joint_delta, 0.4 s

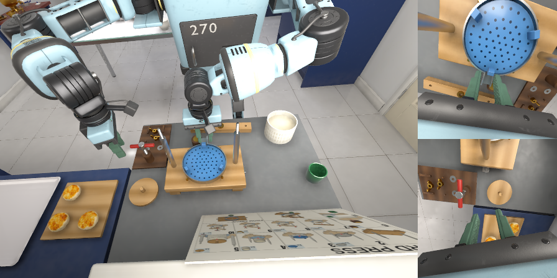R joints 104 57 -85 102 -95 89 -63, 494 -321 931, -1 -1 -100, 95 30 -1, 33. L joints 104 -1 -102 85 -97 77 -92, 419 -84 847, 0 0 -100, 0 -100 0, 25. Torso joints 444. Base. Camera 829 -61 1340, -63 -2 -77, 7 99 -8

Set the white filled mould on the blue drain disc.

R496499498498499497499500 L515660481708467496718500 T502 B500500500
